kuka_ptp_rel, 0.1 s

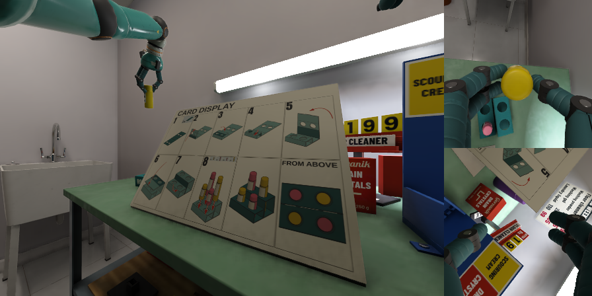R joints 148 81 -84 134 -96 48 -151, 447 -18 313, 59 59 -55, 0 68 74, 73, tips 0 -46 146, 12 44 146, -12 45 147. L joints 159 86 -107 34 -119 96 -26, 462 751 424, 13 63 -76, 97 9 24, 26, tips 0 22 145, 12 -20 146, -12 -23 146. Torso joints 394. Base. Head 40 0. Camera 166 59 153, 76 65 0, 65 -76 0

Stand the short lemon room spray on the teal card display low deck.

R: GRIP(72.8)
L: PTP_REL {A1 0.01, A2 0.00, A3 0.00, A4 0.05, A5 -0.01, A6 0.03, A7 0.04}
L: GRIP(11.1)
SET_base({forward -1.3, left 13.4, turn_left 0.34})
